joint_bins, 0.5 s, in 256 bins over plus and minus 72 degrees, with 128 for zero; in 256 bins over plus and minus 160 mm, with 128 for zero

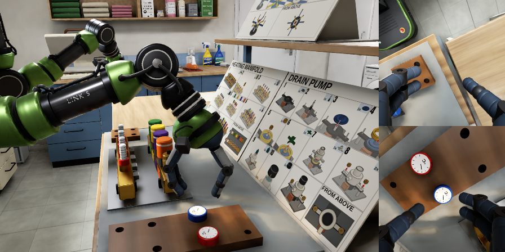R joints 1 3 105 -18 -73 -153, 540 -261 95, 0 0 -100, -88 48 0, 50, tips 0 -34 145, 12 33 146, -12 33 147. L joints 27 -3 125 -20 -86 -152, 410 430 163, 0 0 -100, 51 86 0, 60, tips 0 39 145, 12 -38 147, -12 -38 147. Torso joints 736. Base. Camera 404 -755 377, 23 93 -30, 97 -25 -2

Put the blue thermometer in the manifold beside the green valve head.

128 126 118 127 139 132 73 128 134 128 128 123 128 128 122 128 128 128 128 128 128 128 122 128 128 128 128 128 128 128 128 128 128 128 128 128
